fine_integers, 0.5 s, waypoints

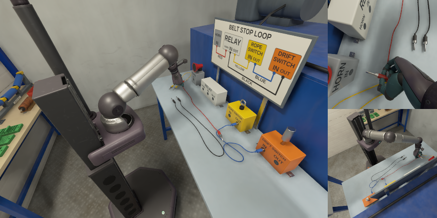R 673 291 44, 61 39 -69, -32 -68 -66, 1, tips 17 35 106, 19 57 108, 7 45 63, -10 43 56, -22 42 51. Base. Camera 0 -566 652, 37 69 -62, 83 -55 -11
67289,29051,4426,-23409,7079,-6768,134,1708,3456,10638,1921,5661,10766,657,4519,6295,-1000,4327,5580,-2177,4192,5065,0,0,0

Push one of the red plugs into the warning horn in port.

68348,30800,4175,-23360,6269,-6833,0,1798,4305,10241,2021,4862,10367,659,4490,6284,-1000,4327,5480,-2107,4112,5133,3,-1,-1
